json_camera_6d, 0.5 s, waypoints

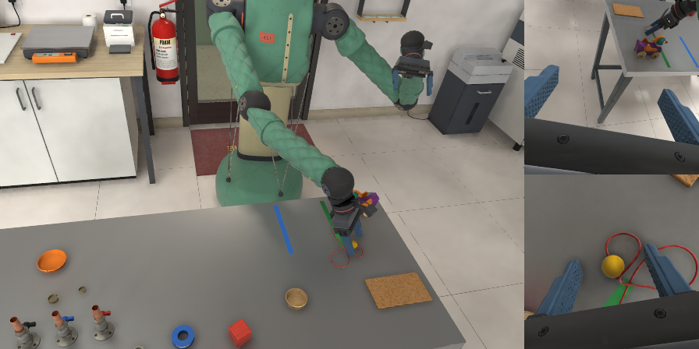R 272 198 1152, 32 84 43, -48 54 -69, 69. L 534 -304 1393, -14 92 -37, -99 -16 -1, 110. Camera 899, 7 -76 -64
{"right": {"position": [0.272, 0.198, 1.152], "rotation": [0.817, -0.019, -0.576, -0.476, 0.540, -0.694], "gripper": 0.069}, "left": {"position": [0.534, -0.304, 1.393], "rotation": [0.065, -0.365, -0.929, -0.988, -0.157, -0.007], "gripper": 0.110}}

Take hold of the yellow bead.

{"right": {"position": [0.270, 0.203, 1.156], "rotation": [0.817, -0.019, -0.577, -0.477, 0.540, -0.693], "gripper": 0.029}, "left": {"position": [0.534, -0.304, 1.393], "rotation": [0.064, -0.366, -0.928, -0.988, -0.156, -0.007], "gripper": 0.110}}
